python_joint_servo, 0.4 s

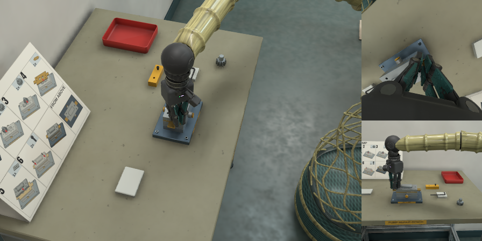R joints 109 6 73 66 113 84 -56, 866 141 94, 1 0 -100, 93 38 1, 8. Torso joints 505. Camera 931 1039 1132, -6 -65 -76, -100 8 0
arm.servo_j([1.894, 0.098, 1.272, 1.145, 1.966, 1.467, -0.976])
arm.gripper.move(0.008)
torso.move(0.505)

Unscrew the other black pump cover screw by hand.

arm.servo_j([1.984, 0.036, 1.076, 1.087, 2.164, 1.381, -0.425])
arm.gripper.move(0.023)
